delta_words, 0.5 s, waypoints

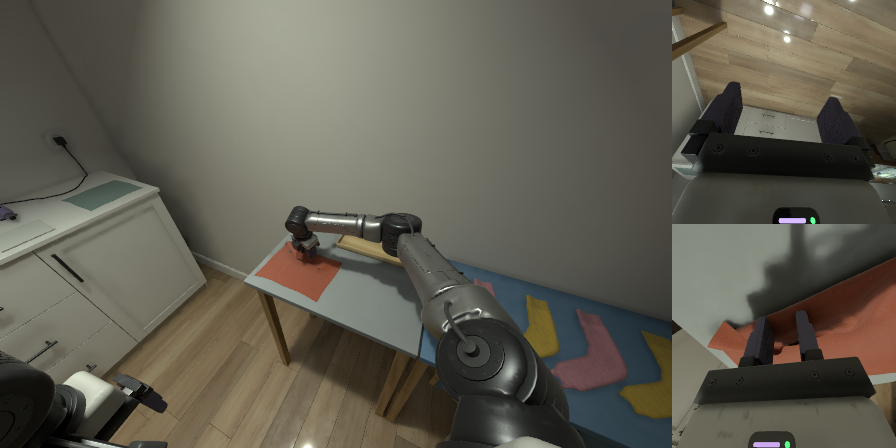R -106 612 618, 9 98 18, 74 6 -67, 30. L -261 366 39, 0 100 0, -32 0 -95, 94. Base. Camera 1445, 0 61 79, 100 0 0

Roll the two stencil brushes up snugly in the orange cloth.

R left 26 down 10 near 55 tipaway 0 close 1 L right 0 B500500500
